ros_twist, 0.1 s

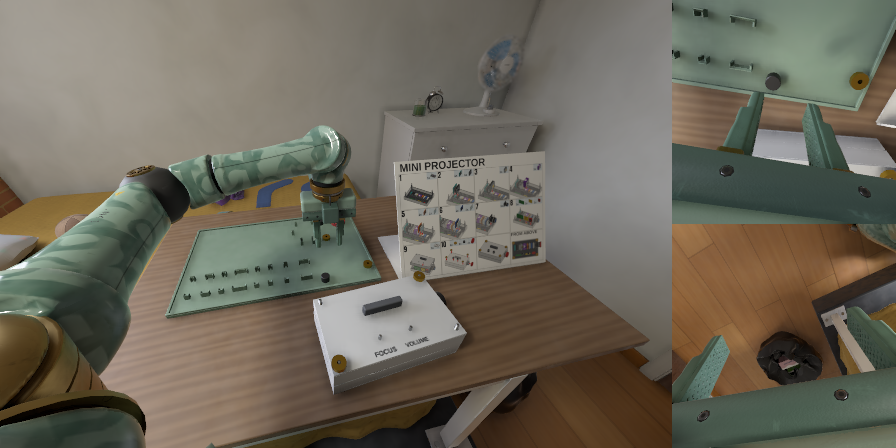R 401 -442 981, 0 0 -100, -56 83 0, 110. L 534 322 923, -1 -1 -100, 71 -71 0, 37. Base. Head 36 35. Camera 184 51 1284, 66 47 -58, 58 -81 0

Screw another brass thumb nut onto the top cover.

right_twist: {linear: {x: 0.000, y: 0.000, z: 0.000}, angular: {x: 0.00, y: 0.00, z: 0.00}}
right_gripper: {position: 0.110}
left_twist: {linear: {x: 0.176, y: 0.150, z: 0.001}, angular: {x: -0.01, y: 0.00, z: 2.04}}
left_gripper: {position: 0.037}
cmd_vel: {linear: {x: 0.000, y: 0.000}, angular: {z: 0.00}}
head: {pan: 0.00, tilt: 0.00}
